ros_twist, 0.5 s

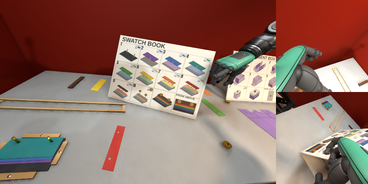R 449 -468 152, 0 1 -100, 7 100 1, 31, tips 16 15 107, 16 78 108, 6 44 74, -10 40 66, -21 40 59. L 340 349 333, 72 -40 -57, -43 -90 9, 96, tips 15 12 123, 21 -106 124, 4 -106 125, -13 -107 122, -28 -104 102. Base. Head -20 14. Camera 258 -32 306, 75 -33 -57, -32 -94 13

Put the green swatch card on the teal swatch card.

right_twist: {linear: {x: 0.005, y: -0.174, z: -0.172}, angular: {x: -0.01, y: 0.01, z: -0.01}}
right_gripper: {position: 0.031}
right_thumb: {thumb_x: 0.000, thumb_y: 0.000, thumb_z: 0.000}
right_index: {index_x: 0.000, index_y: 0.000, index_z: 0.000}
right_middle: {middle_x: 0.000, middle_y: 0.000, middle_z: 0.000}
right_ring: {ring_x: 0.000, ring_y: 0.000, ring_z: 0.000}
right_little: {little_x: 0.000, little_y: 0.000, little_z: 0.000}
left_twist: {linear: {x: 0.000, y: 0.000, z: 0.000}, angular: {x: 0.00, y: 0.00, z: 0.00}}
left_gripper: {position: 0.096}
left_thumb: {thumb_x: 0.000, thumb_y: 0.000, thumb_z: 0.000}
left_index: {index_x: 0.000, index_y: 0.000, index_z: 0.000}
left_middle: {middle_x: 0.000, middle_y: 0.000, middle_z: 0.000}
left_ring: {ring_x: 0.000, ring_y: 0.000, ring_z: 0.000}
left_little: {little_x: 0.000, little_y: 0.000, little_z: 0.000}
cmd_vel: {linear: {x: 0.000, y: 0.000}, angular: {z: 0.000}}
head: {pan: 0.00, tilt: 0.00}
